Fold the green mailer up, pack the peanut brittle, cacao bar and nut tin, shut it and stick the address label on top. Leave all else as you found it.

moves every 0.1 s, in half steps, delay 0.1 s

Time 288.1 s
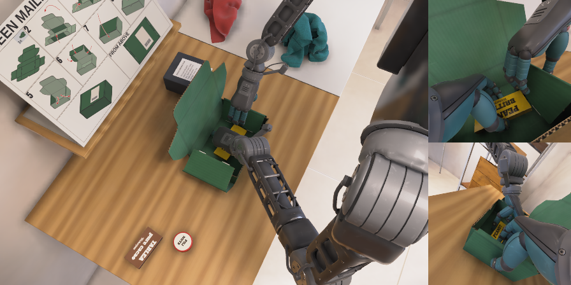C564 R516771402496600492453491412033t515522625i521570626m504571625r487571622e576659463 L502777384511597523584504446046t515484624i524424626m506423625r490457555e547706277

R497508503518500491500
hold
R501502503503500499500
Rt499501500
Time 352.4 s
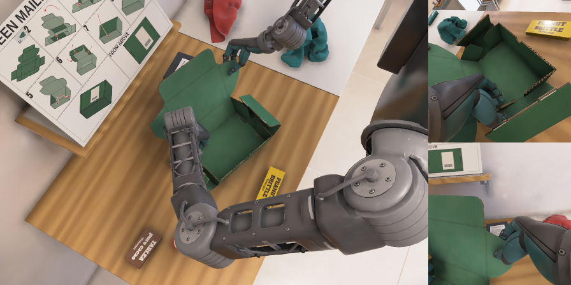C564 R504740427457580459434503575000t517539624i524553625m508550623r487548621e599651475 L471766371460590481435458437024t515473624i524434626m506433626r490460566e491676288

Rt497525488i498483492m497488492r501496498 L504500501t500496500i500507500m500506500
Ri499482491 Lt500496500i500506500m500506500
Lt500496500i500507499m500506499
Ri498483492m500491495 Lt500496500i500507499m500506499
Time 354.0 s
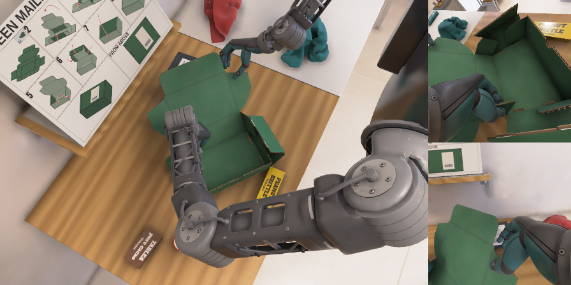C564 R504740427457580459434503575042t515517624i520576625m503572625r487575621e599651475 L472766372461590480435458437000t515461623i520448624m508448624r490460559e491676289

Ri501499500r500501500
R502498501
R510484508 Lt503471485i494509496r500499498
R518468517
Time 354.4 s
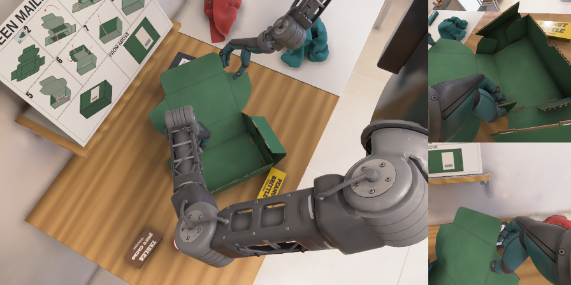C564 R504740427457580459434503575044t515517624i521576625m504576625r487577622e599651475 L472766372461590481435458437000t516461624i527450624m509448624r490459557e491676289

R522460522
R525460521500498500500 Li495512494r500499500
R529464514508490503500
R534472505514482507500
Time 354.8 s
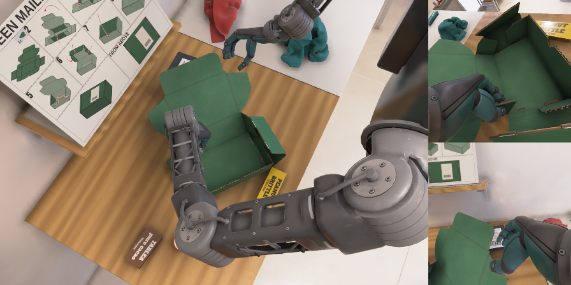C564 R508732431457580459433502574044t515517624i521576625m504576625r487577622e607646478 L472766372461590481435458437000t516461623i524448625m509448624r490458556e491676289

R534484495520476511500e534486505 L501504496505500504500
R532498486521474512500 L504506495508500509500
R528502480523474514500 L506508489511500512500
R529506482523474514500 L507510492516500514500e503500465
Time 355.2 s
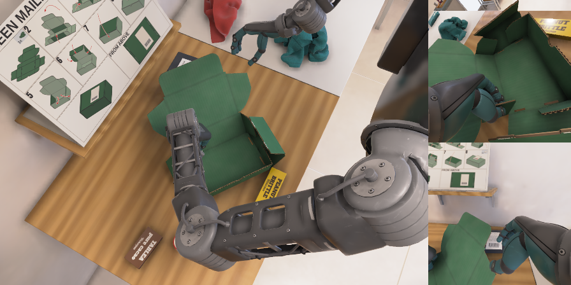C564 R515728430458583463422488562044t515517624i521576625m504576625r487577622e614643479 L472766371459590483436458435000t516460623i523448625m509448624r490457556e491676287

R527504482523472512500 L510514489518500517500
R527506484523472512500 L508516488518500517500
R529506484521474512500 L508520488518500517500
R529506482521474512500 L507524486517500518500
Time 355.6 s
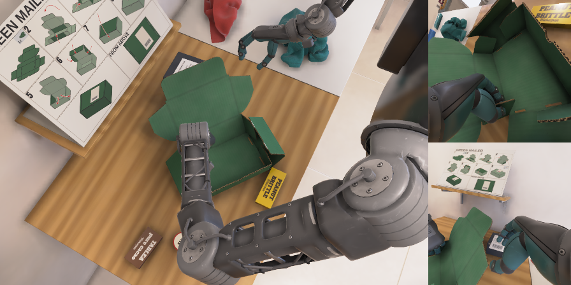C564 R521729427457585470414471542044t515517624i521576625m504576625r487577622e619644478 L474768370450586494441461430000t516461623i523448625m508449623r490457556e493677279

R529504482523474514500 L505524487516500516500
R529504482523474514500 L504524489513502513500
R529504484523474512500 L501522490511502512500
R527504484523474512500e513496500 L503522492508500509500
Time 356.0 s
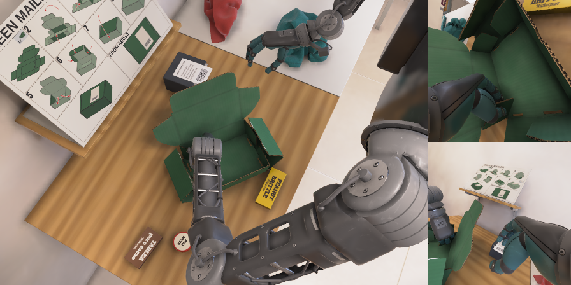C564 R527730423454585476411458519044t515517624i521576625m504576625r487577622e624645478 L475770369441580505445463425000t517461623i523447625m508450623r490457556e497680272

R527506482521472513500e506496500 L502520494504500506500i497514493m497509495
R527508484521472513500 L499516496502500505500
R526512486521474513500 L499514496i497514494m498506497
R527516484523474514500 L499512497t501470485m500502499
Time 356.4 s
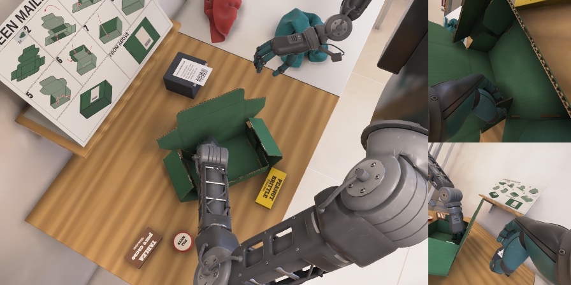C564 R532732419450585481415448493044t515517624i521576625m504576625r487577622e626644478 L476772368436577509446465423000t518462623i524447624m505453621r490457556e500682269

R523524482519474517500e504518495
R518534483517474518500
R508558484509476522500 Lt499469485
R494578485502480526500
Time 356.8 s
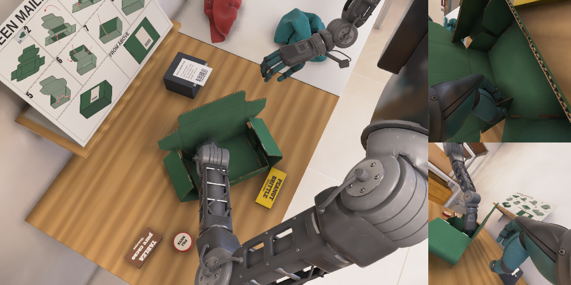C564 R537737416444581483425441469044t515517624i521576625m504576625r487577622e626648477 L476772368436576509447465423000t518462623i524447625m505452622r490457556e500682269

R484594484493484525500 Lm501501500
R481592487490488524500
R486558491493492514500
R496520499 Lt498469485m500503499
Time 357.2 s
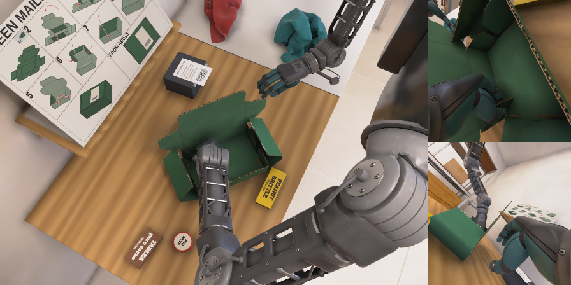C564 R534752413433570475440429462044t515517624i521576625m504576625r487577622e611664471 L475772368436576509447465423000t518462623i524447625m506452622r490457556e500682269

hold
hold
hold
R499500502
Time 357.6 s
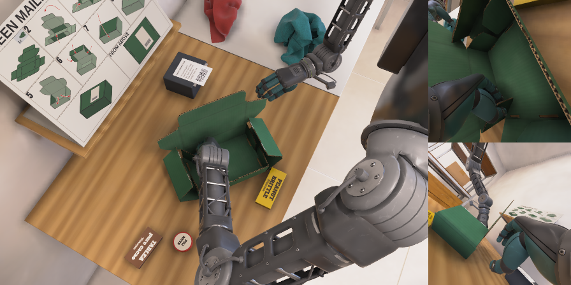C564 R533757412431567472444426463044t515517624i521576625m504576625r487577622e609666470 L475772368436576509447465423000t517462624i524447625m506452623r490457556e500682269

hold
R501500504
hold
R501500503 Lt497469484m499502499
hold
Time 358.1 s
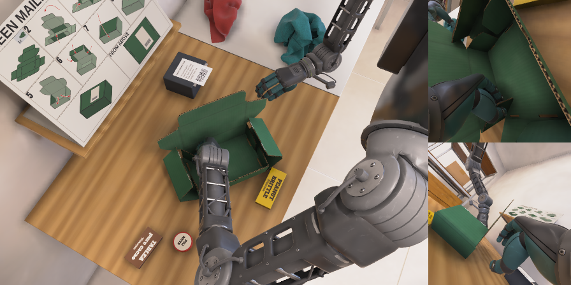C564 R533757412431567472444426463044t515517624i521576625m504576625r487577622e609666470 L475772368436576509447465423000t517462624i524447625m506451623r490457556e500682269

hold
R520502471501516504500t500493500i500507500m500508500r500507500
R542504440502530507500
R552508423502534507500e531554466
R538510424502532507500e515558456
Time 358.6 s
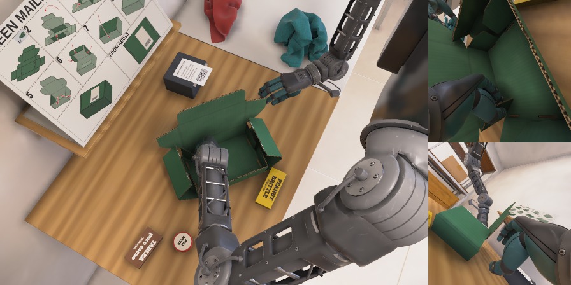C564 R537757407427565480442425468053t515513624i521581625m504581625r487582622e612670467 L475772368436576510447465423000t516462623i523447625m505451623r490457556e500682269

R516516429499518508500i500501500r500501500
R495524433499502510500 Lt497470484m500502499
R478524442498494512500
R471522450497490509500
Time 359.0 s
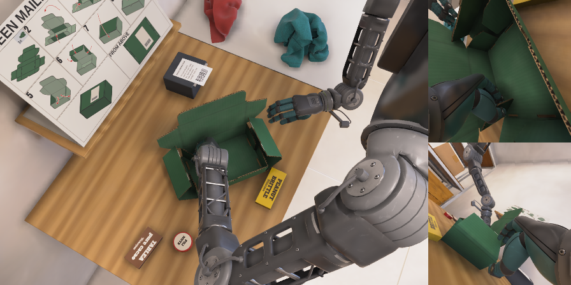C564 R540761392421561491443422476058t515510624i521583625m504584625r487584622e612682458 L475772368436576510447465423000t516462623i523447625m505451623r490457556e500682269

R464512462499488504500
R460498476500488500500
R462488483501488498500
R465486484501490496500 Lm500501500
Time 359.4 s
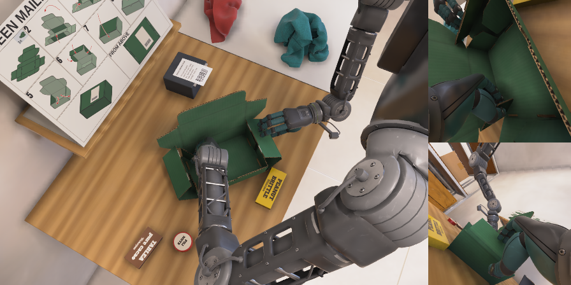C564 R532763383419557484448419473058t515510624i521583625m504584625r487584622e605687452 L475772368436576510447465423000t516462623i523447625m505451623r490457556e500682269

R467486485501492496500
R469486485501492496500
R470488488501494496500
R474492489502496494500
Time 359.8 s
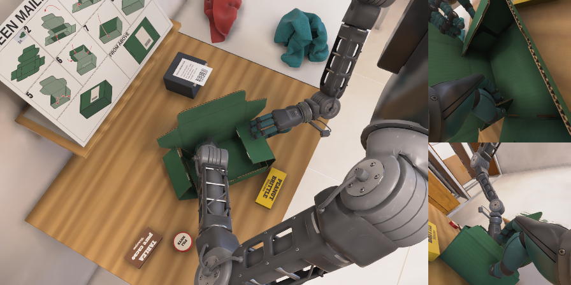C564 R525760380422559479448421468059t515510624i521583625m504584625r487584622e601685453 L475772368436576510447465423000t516462623i523447625m505450623r490457556e500682269

R484494492 Lt496470485
hold
R503500499500498500500
Rt500503500
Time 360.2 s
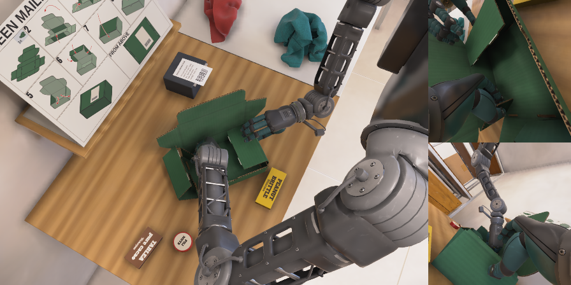C564 R521759378424561478447422467060t515508624i521583625m504584625r487584622e599684454 L475772368436576510447465423000t515462623i523447625m505450623r490457556e500682269

hold
hold
Rt500504501
hold
R503502499
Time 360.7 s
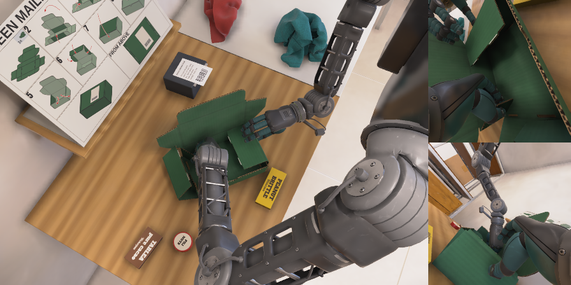C564 R521759378424561478447422466059t515509624i521583625m504584625r487584622e599684454 L475772368436576510447465423000t515462623i523447625m505450623r490457556e500682269

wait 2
Rt501502499
hold
R501500498500502500500t501498499i500489500m500488500r500489500
R503502499501506496500t501506500i500495500m500498500r500494500
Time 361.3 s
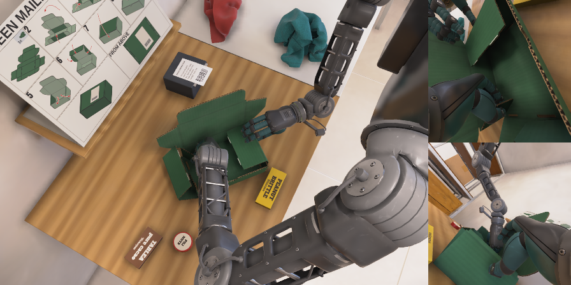C564 R521759378424561478447422466058t515511624i521583625m504584625r487584622e599684454 L475772368436576510447465423000t515462623i523447625m505450623r490457556e500682269

R503504499503506491500i500497500 Lt496469484i497515493m501500500
R502506501506504487500t501511500i500498500m500500499r500497500
R499506502507504486500m500497500r500496500e499492508
R500508500508504482500 Li494510496
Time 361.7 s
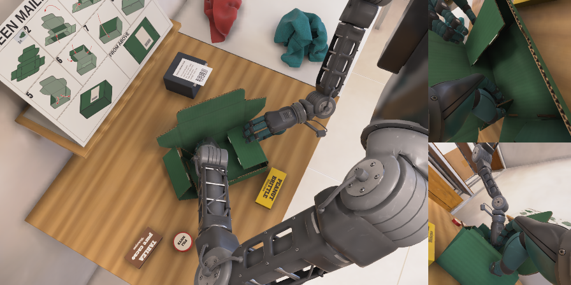C564 R522760378427566482441426466050t515515624i521577625m504580625r487577622e600684454 L475772368436576510447465423000t515463624i527448625m506450623r490457556e500682269

R500508500506502481500t500507499i500496499m500496500r500496500
R502508501506502481500t500506499i500496499m500496500r500496500
R499508502510504478500t500505499i500496499r500496500 Lt499469484i496515493
R496510501510506472500t500504500i500497500m500497500r500497500 Li497517492m499502500
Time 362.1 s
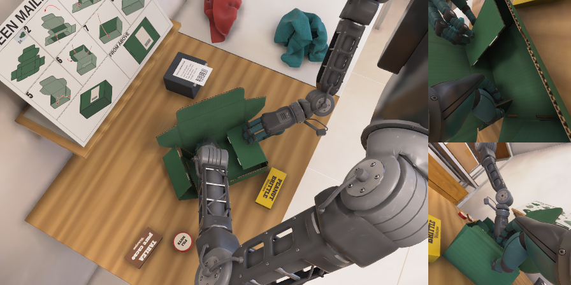C564 R522762378436576487431437464037t515522624i521572625m504575625r487571622e600683455 L475772368436577509447465423000t512462623i523447625m506449624r490457556e500682269

R491512501510506470500t500503500r500498500
R491512501511504468500t500503500i500497500m500498500r500498500 Lt502470485i499519491m499503499
R490512499512504466500t500504500i500497500m500498500r500497500e459484503
R492514499512504466500i500497500m500498500e446482498
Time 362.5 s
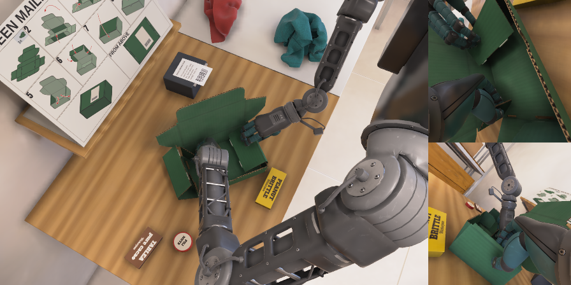C564 R521765378454589495418456463031t515525624i521570625m504572625r487568622e598681456 L475772368436577509447465423000t510462623i520447625m506449625r490457556e500682269

R492516499512504466500t500504500i500497500m500497500r500498500
R494518500512506466500t501505499i500497500r500498500
R492520499512506466500t500503500m500498500r500498500
R491522501512504464500t500501500i500498500
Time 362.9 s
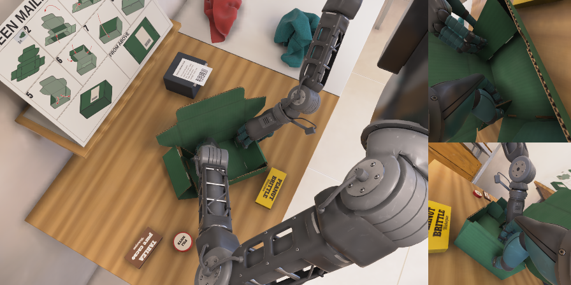C564 R520768378478597503409480463028t515526624i521568625m504569625r487565622e587677456 L475772368436577509447465423000t511462623i521447625m505449624r490457556e500682269

R495518502510502472500
R499512504505502485500t501501500i500499500m500501500
Lt503469485i498517492
hold
